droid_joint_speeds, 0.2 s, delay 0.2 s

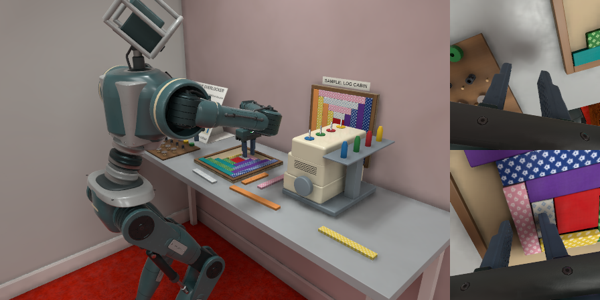R joints 73 13 -86 77 74 -86 -25, 493 -19 34, 0 0 -100, -100 2 0, 34. L joints 94 52 -105 126 -96 79 41, 356 186 92, 0 0 -100, -54 -84 0, 34. Torso joints 318. Base. Camera -466 -1073 610, 57 73 -36, 78 -63 -3

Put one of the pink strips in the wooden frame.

[0.06, 0.01, 0.06, 0.05, 0.05, -0.05, -0.02, 0.69, 0.00, 0.00, 0.00, 0.00, 0.00, 0.00, 0.00, 0.69, 0.000, 0.000, 0.000, 0.00]
